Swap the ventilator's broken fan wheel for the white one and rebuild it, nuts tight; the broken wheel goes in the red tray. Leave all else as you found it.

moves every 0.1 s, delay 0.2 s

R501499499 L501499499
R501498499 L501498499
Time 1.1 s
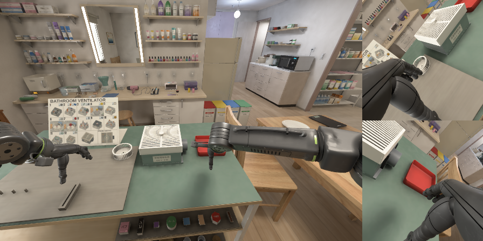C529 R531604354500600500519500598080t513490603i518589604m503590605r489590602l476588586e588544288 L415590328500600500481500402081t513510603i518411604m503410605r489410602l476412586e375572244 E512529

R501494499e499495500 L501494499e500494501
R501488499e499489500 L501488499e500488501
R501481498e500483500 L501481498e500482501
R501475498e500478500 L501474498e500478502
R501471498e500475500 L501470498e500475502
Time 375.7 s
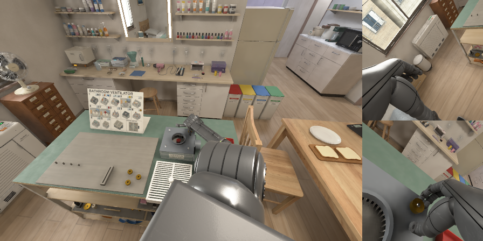C542 R516665402500600500522500597036t513516604i521568605m505562605r492534555l482533550e556612317 L380586174500600500589500454081t513510603i518411604m503410605r489410602l476412586e450567111 E438542

R486500506i500499500m500502500
R491500503i500501500
Rm500501500
hold
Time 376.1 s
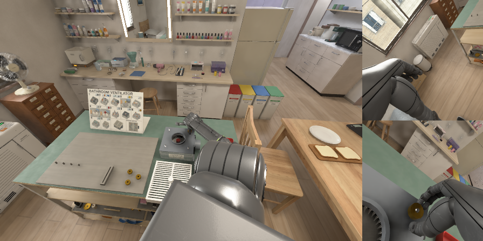C542 R515665406500600500523500597032t513516605i519561605m505561605r492534555l482533550e552612321 L380586174500600500589500455081t513510603i518411604m503410605r489410602l476412586e449567111 E438542

hold
hold
R505499505
R508499510
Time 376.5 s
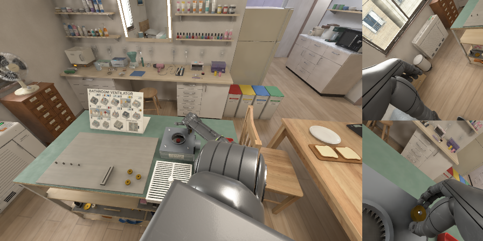C542 R514665406500600500523500597033t513516605i519562605m505562605r492534555l482533550e552612321 L380586174500600500589500455081t513510603i518411604m503410605r489410602l476412586e449567111 E438542

R499499512
R488499510
R483499502t499504500
R484500493t501506500
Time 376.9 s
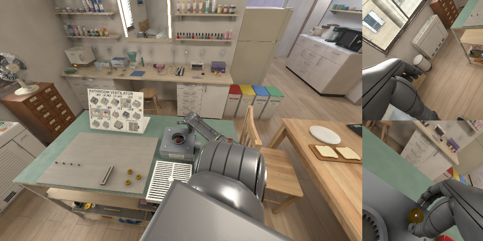C542 R515665408500600500523500597036t513513605i519562605m505562605r492534555l482533550e551611323 L380586174500600500589500454081t513510603i518411604m503410605r489410602l476412586e449567111 E438542

R489500484t502507500
R494500480t501502500
R505499483
R516499488t500499500
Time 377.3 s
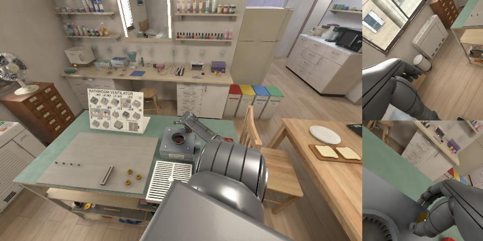C542 R509665406500600500522500597032t512517605i519562605m505562605r492534555l482533550e549613321 L380586174500600500589500455081t513510603i518411604m503410605r489410602l476412586e450567111 E438542

R524500491
R527500492m499493499e520495491
R522500498m499491498e513494497
R516500507m499493498
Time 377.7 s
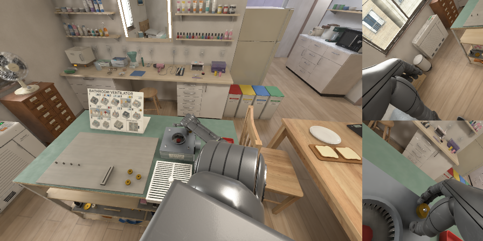C542 R513665403500600500522500598036t513517605i520564606m506568606r492534555l482533550e553613319 L380586174500600500589500455081t513510603i518411604m503410605r489410602l476412586e450567111 E438542

R509500516i499492499m500499500
R502499520m500502501
R494500517i500499500
R486500511i500501500
